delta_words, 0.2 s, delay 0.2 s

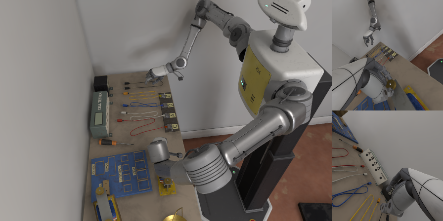R -99 977 1211, -51 84 17, -81 -40 -42, 22, tips 14 24 134, 17 77 135, 7 47 80, -11 43 71. L -17 993 685, 0 100 5, 2 5 -100, 17, tips 16 -35 133, 27 -71 136, 6 -65 135, -11 -47 60. Base. Camera 1109, 0 71 70, 100 0 0

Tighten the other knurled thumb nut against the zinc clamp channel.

R right 1 up 1 tipaway 0 close 1t500500500i500500500m500500500r500500500 L right 1 up 1 cw 1 close 15t502462482i496526490m500513493r500500500 B500500500
